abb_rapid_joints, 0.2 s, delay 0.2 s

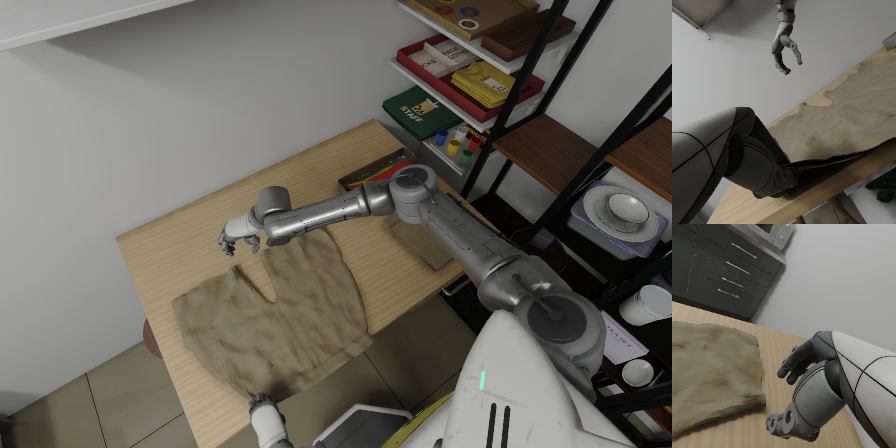R joints 68 32 -83 78 68 -33 13, 733 -2 186, 2 4 -100, 58 81 5, 49, tips 13 18 134, 25 83 136, 7 83 135, -11 84 131. L joints -29 17 -30 99 -93 -18 105, 379 153 32, 52 -8 -85, -85 5 -52, 0, tips 17 -39 135, 19 -55 135, 8 -52 136, -12 -51 132. Torso joints 899. Base. Camera 167 104 1087, 44 -35 -83, -61 -80 2
T_ROB_R: MoveAbsJ [67.7,31.7,-82.5,78.5,68.2,-32.6,12.8], vmax, fine, tool0;
T_ROB_R: g_MoveTo 48.7;
T_ROB_R: Set_thumb [13.3,18.5,134.3];
T_ROB_R: Set_index [24.8,83.4,135.7];
T_ROB_R: Set_middle [6.6,83.4,135.2];
T_ROB_R: Set_ring [-11.2,83.9,131.4];
T_ROB_L: MoveAbsJ [-29.2,17.2,-29.7,99.4,-92.9,-18.2,104.7], vmax, fine, tool0;
T_ROB_L: g_MoveTo 0.0;
T_ROB_L: Set_thumb [16.6,-39.2,135.3];
T_ROB_L: Set_index [18.8,-54.5,135.4];
T_ROB_L: Set_middle [8.1,-52.0,135.8];
T_ROB_L: Set_ring [-11.5,-51.4,131.7];
Set_torso [899.3];
Set_base [0.0,0.0,0.0];

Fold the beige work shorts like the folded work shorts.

T_ROB_R: MoveAbsJ [68.1,32.1,-82.6,79.0,68.3,-32.9,13.1], vmax, fine, tool0;
T_ROB_R: g_MoveTo 48.5;
T_ROB_R: Set_thumb [12.7,18.4,134.3];
T_ROB_R: Set_ring [-11.2,84.0,131.4];
T_ROB_L: MoveAbsJ [-32.2,15.2,-30.3,108.0,-76.2,-18.7,83.5], vmax, fine, tool0;
T_ROB_L: Set_thumb [20.7,-70.5,122.5];
T_ROB_L: Set_index [21.2,-37.7,128.6];
T_ROB_L: Set_middle [6.0,-43.1,131.1];
T_ROB_L: Set_ring [-11.5,-51.8,131.3];
Set_torso [855.7];
Set_base [-0.1,0.1,0.0];
